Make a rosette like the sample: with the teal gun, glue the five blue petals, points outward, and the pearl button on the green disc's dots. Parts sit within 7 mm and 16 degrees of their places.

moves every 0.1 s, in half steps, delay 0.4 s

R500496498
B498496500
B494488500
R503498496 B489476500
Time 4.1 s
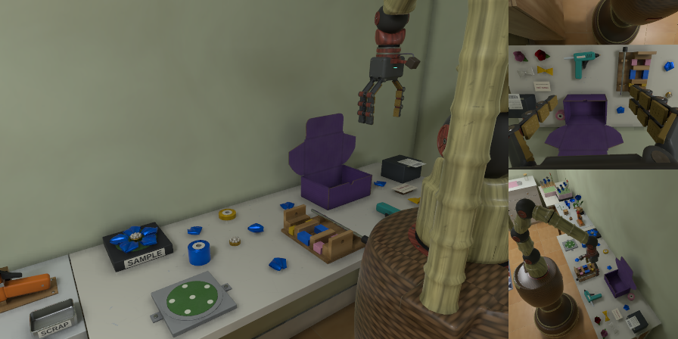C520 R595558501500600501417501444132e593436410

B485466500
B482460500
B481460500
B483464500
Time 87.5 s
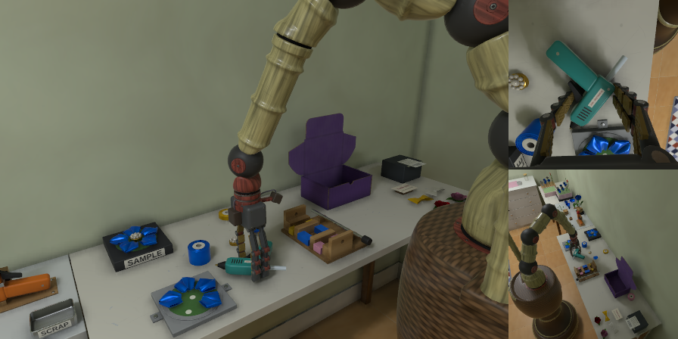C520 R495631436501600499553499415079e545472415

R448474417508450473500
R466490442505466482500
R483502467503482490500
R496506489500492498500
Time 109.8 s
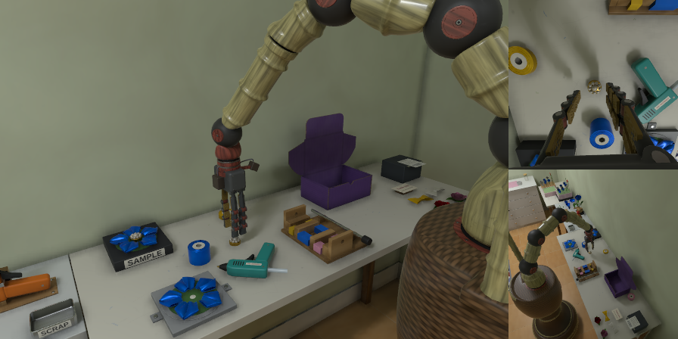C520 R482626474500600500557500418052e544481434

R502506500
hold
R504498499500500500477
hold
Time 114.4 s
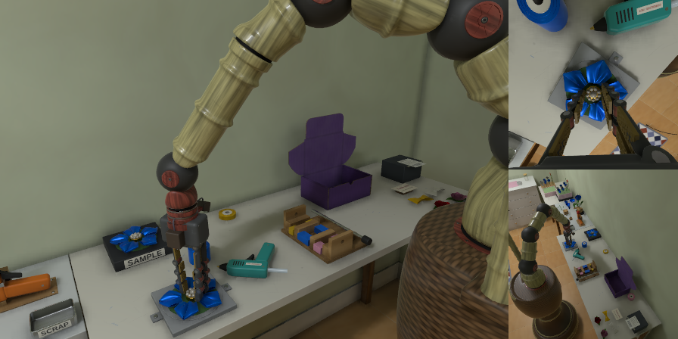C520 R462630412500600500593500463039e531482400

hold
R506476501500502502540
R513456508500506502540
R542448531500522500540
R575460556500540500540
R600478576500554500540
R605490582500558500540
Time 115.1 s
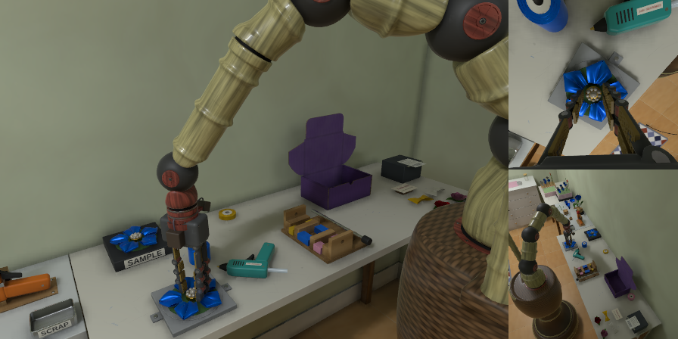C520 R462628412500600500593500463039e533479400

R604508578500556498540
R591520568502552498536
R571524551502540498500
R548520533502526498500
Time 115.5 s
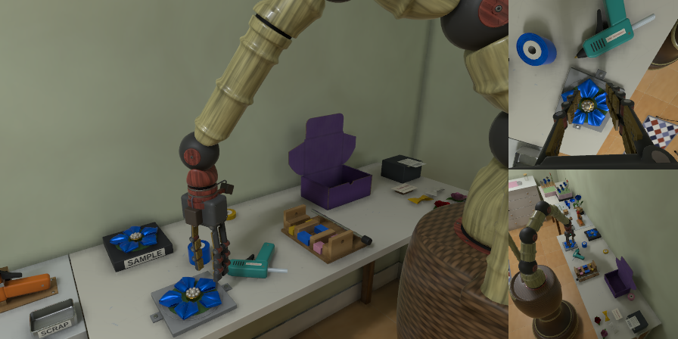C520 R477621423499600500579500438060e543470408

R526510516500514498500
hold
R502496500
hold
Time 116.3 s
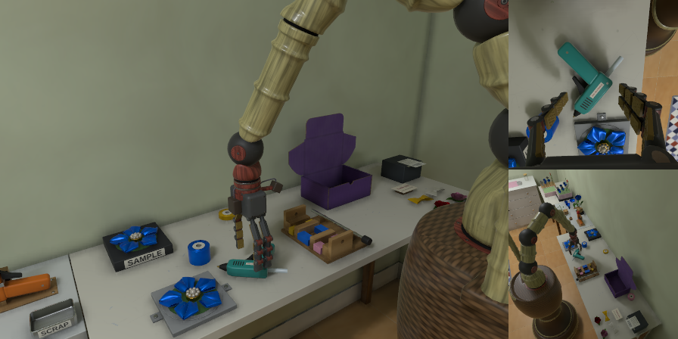C520 R495626437500600500551500414100e548470415

R502536498
R504520499
hold
R502496500
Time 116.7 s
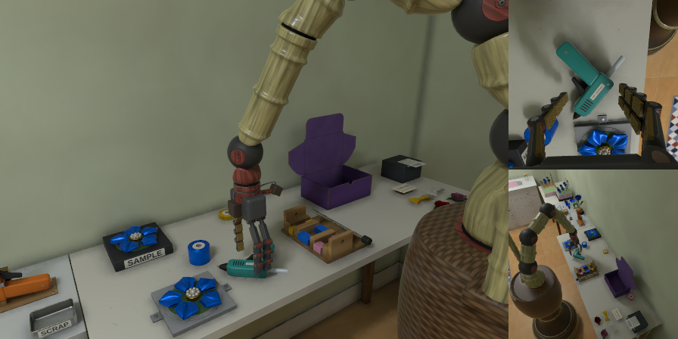C520 R495631437501600500550500414100e545474417

hold
hold
hold
hold
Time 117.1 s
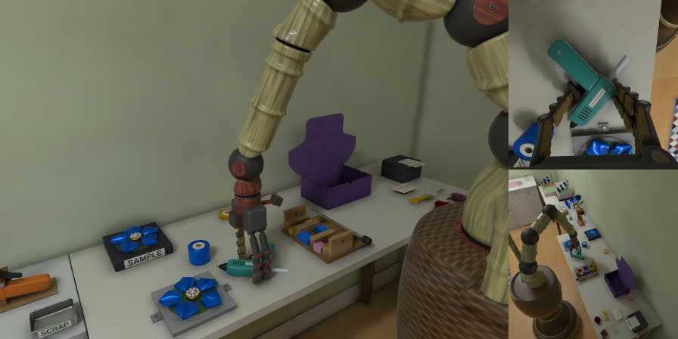C520 R496636437500600500550500414080e544476417

R504476501
R506452501502498500500
R513416506502494500500
R527396510500488500500
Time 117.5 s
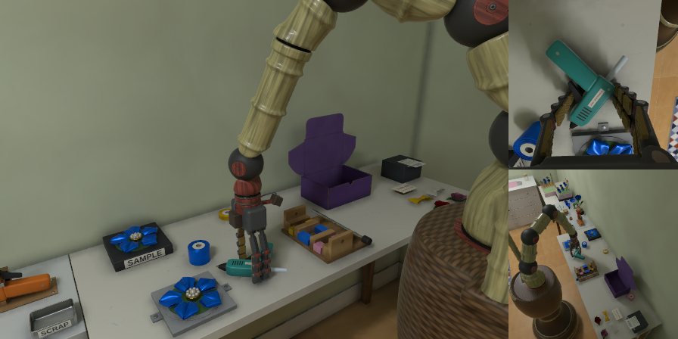C520 R495635437500600500550500413079e544476417

R551392524500482500500
R580408536498480500500
R602434548498480498500
R613454553500480498500
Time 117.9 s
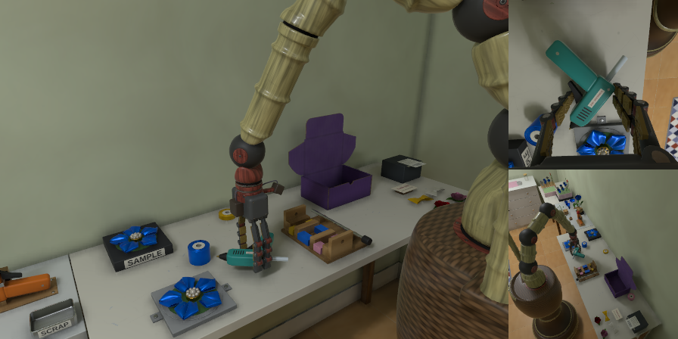C520 R497622438500600501554501416078e552466415

R621472556500480498500
R623478557500480498500
R625486557500480498500
R625488557502482498500
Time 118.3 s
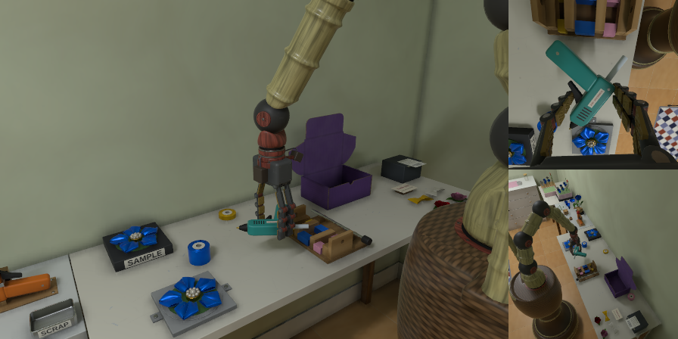C520 R519608448499600500566500425078e569454416

R627492557502482498500
R625494557502482498500
R627498557500482498500
R625500557500482498500
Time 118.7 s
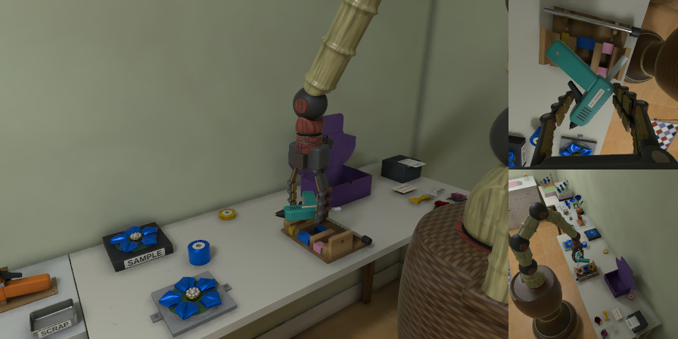C520 R540605458499600499575500434078e583449419

R625502557502482498500
R625502559502482498500
R625506559502482498500
R625512557501480496500
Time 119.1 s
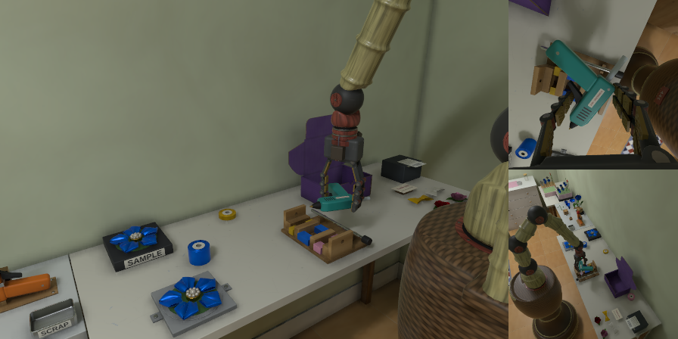C520 R564605470499600499583501444078e595448424

R625520557503480496500
R621528556502480498500
R608550548502480498500
R589574540502480498500
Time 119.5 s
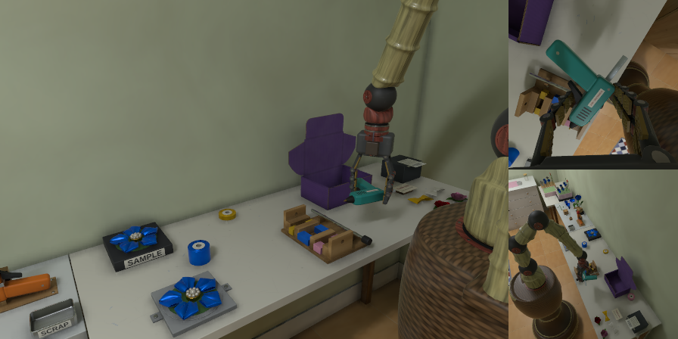C520 R589607481499600499589501455078e605449430

R561594525503484496500
R536598515502488498500
R516580504502492498500
R506556499502494498521
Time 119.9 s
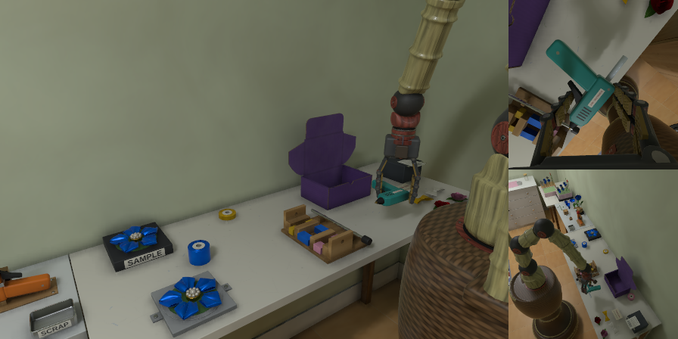C520 R610617491499600500595501468079e614456443

R503528496
R501512496
hold
hold
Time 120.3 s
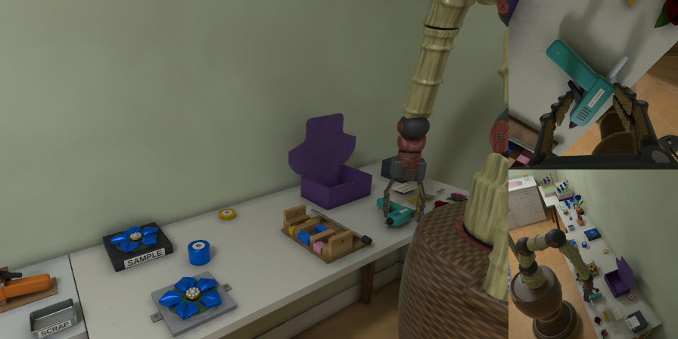C520 R615633494500600500597500474078e616467455

hold
hold
hold
hold
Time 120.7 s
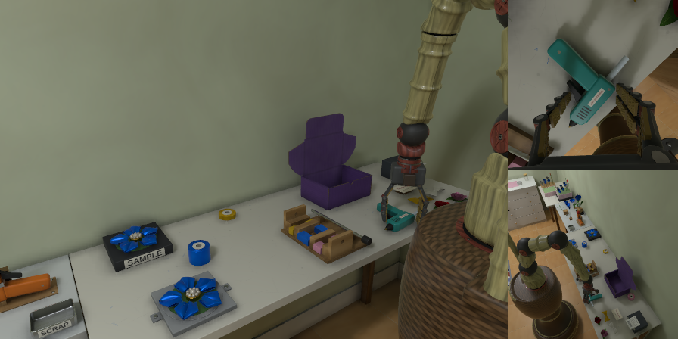C520 R616635494500600500597500474098e616469457

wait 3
R496498497
hold
hold
R501496496
hold
hold
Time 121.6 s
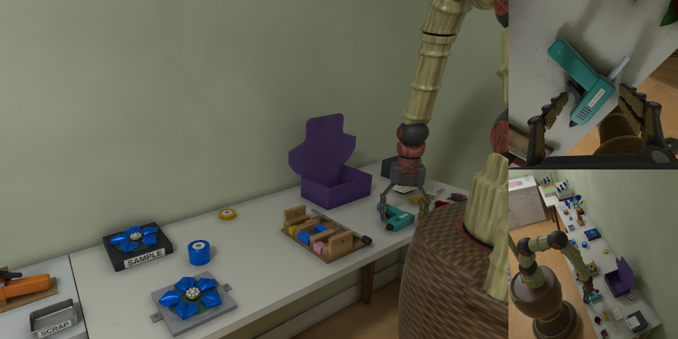C520 R615636494500600500597500474100e616469457

R500482498
R498464498500500500510
R500438500
R500422498
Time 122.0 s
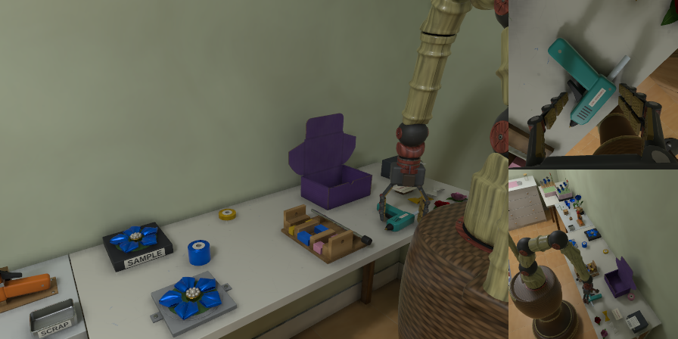C520 R615635494500600500597500474100e616469457

R500414498
R498420498
R498438498
R500456498
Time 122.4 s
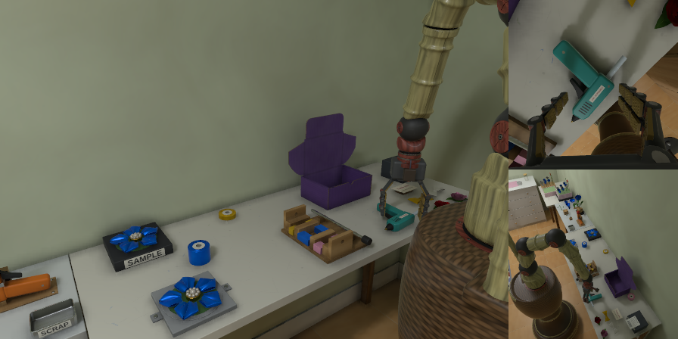C520 R615628494500600501597500474102e616462450

R500476498
hold
hold
hold
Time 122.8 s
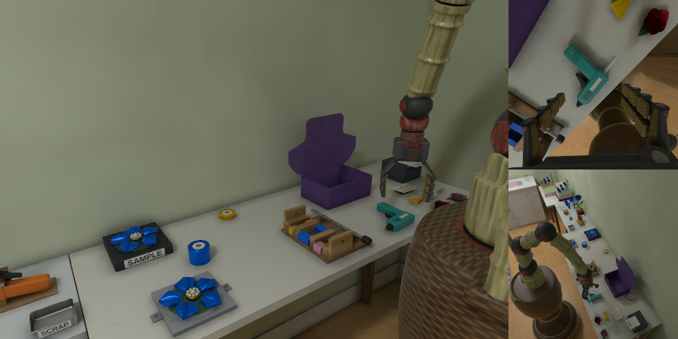C520 R615613494500600501597500474110e617454441

hold
hold
hold
hold
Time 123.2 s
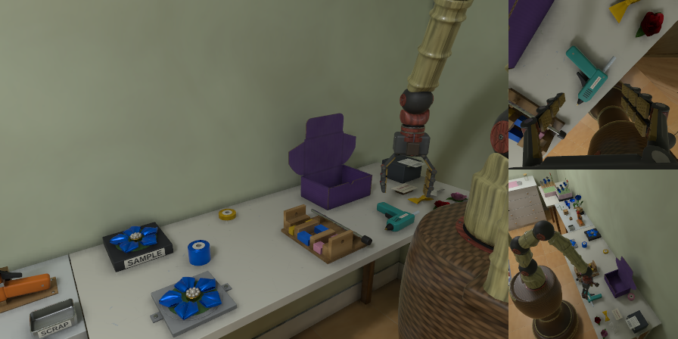C520 R615612494500600500597500474110e617453440

hold
hold
hold
hold
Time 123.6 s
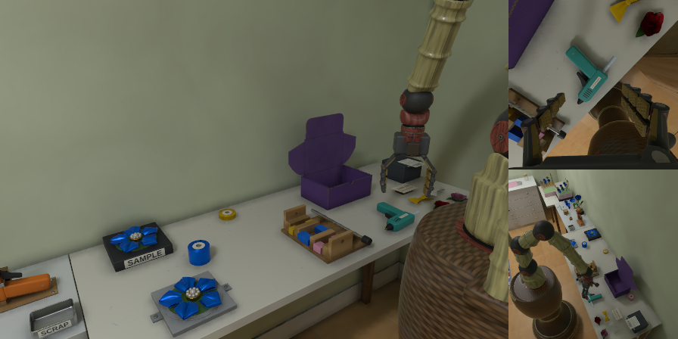C520 R615612494500600500597500474110e617453440

hold
hold
hold
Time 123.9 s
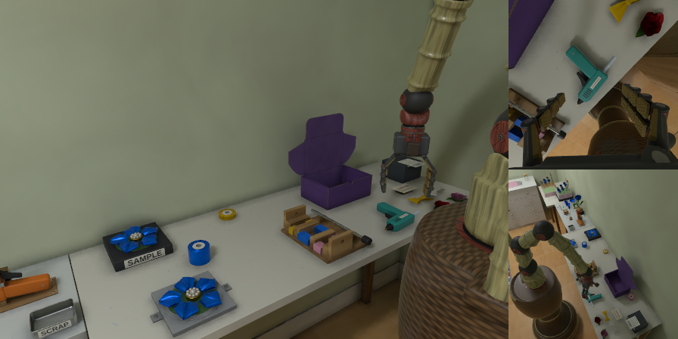C520 R615612494500600500597500474110e617453440

hold
hold
hold
hold
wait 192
done
